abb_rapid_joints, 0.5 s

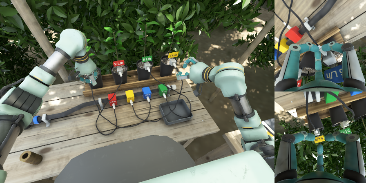R joints 9 42 9 129 70 -93 0, 510 -356 205, 81 14 -57, 32 71 62, 30, tips 0 -23 133, 20 12 132, -20 11 133. L joints 68 14 -54 72 110 -138 1, 594 110 152, 3 0 -100, 11 99 0, 6, tips 0 13 132, 8 -7 132, -2 -9 131. Torso joints 427. Base. Camera 94 -18 636, 61 -14 -78, -23 -97 0
T_ROB_R: MoveAbsJ [8.8,41.8,8.6,129.1,70.4,-92.8,0.1], vmax, fine, tool0;
T_ROB_R: g_MoveTo 30.3;
T_ROB_R: Set_thumb [0.0,-23.5,132.6];
T_ROB_R: Set_index [19.7,11.6,132.3];
T_ROB_R: Set_middle [-20.1,11.3,132.5];
T_ROB_L: MoveAbsJ [67.8,14.4,-54.4,72.2,109.7,-137.7,1.0], vmax, fine, tool0;
T_ROB_L: g_MoveTo 6.1;
T_ROB_L: Set_thumb [0.0,13.1,131.6];
T_ROB_L: Set_index [8.4,-6.8,131.6];
T_ROB_L: Set_middle [-2.2,-8.9,131.0];
Set_torso [426.7];
Set_base [0.0,0.0,0.0];

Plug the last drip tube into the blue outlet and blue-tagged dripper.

T_ROB_R: MoveAbsJ [9.2,41.6,8.2,128.3,70.2,-92.6,-0.4], vmax, fine, tool0;
T_ROB_R: g_MoveTo 30.6;
T_ROB_R: Set_thumb [0.0,-23.6,132.1];
T_ROB_R: Set_index [19.9,11.6,132.3];
T_ROB_R: Set_middle [-20.8,11.7,132.5];
T_ROB_L: MoveAbsJ [68.9,11.5,-51.8,66.2,106.4,-137.4,-9.6], vmax, fine, tool0;
T_ROB_L: g_MoveTo 15.6;
T_ROB_L: Set_thumb [0.0,-9.5,114.2];
T_ROB_L: Set_index [-16.5,10.2,103.7];
T_ROB_L: Set_middle [16.2,9.8,104.8];
Set_base [-0.1,0.0,0.0];
